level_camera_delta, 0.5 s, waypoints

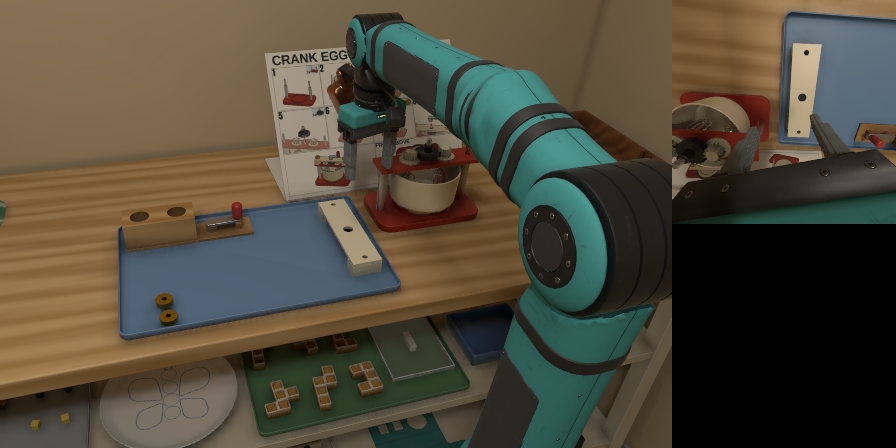R 76 511 927, 1 100 0, -83 1 -56, 70. Camera 662, 2 57 82, 100 -3 0

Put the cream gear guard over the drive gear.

R470587476500530501500
